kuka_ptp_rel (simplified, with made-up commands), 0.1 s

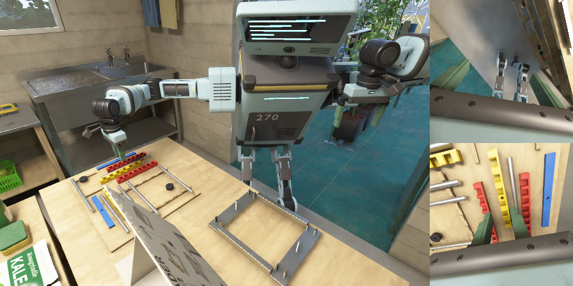R joints -49 65 83 102 87 -95 31, 251 -661 95, -1 1 -100, -69 -72 0, 32. L joints 149 46 -87 127 -59 97 -97, 352 176 275, 0 0 -100, 0 -100 0, 110. Torso joints 375. Base. Camera 1002 -268 597, -86 -1 -51, 0 100 -2

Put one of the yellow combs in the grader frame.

R: PTP_REL {A1 0.05, A2 0.04, A3 -0.10, A4 -0.61, A5 -0.17, A6 0.12, A7 -0.28}
